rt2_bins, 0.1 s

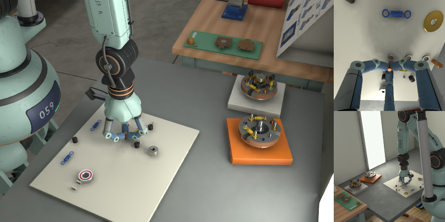R 317 -9 19, -1 0 -100, 56 83 0, 6, tips 0 -11 132, 10 6 132, -9 5 133. Base. Camera 639 -614 717, -24 70 -67, 95 32 0

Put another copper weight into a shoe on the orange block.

0 128 128 128 128 128 128 255 128 128 128 128 128 128 128 128 128 128 128 128
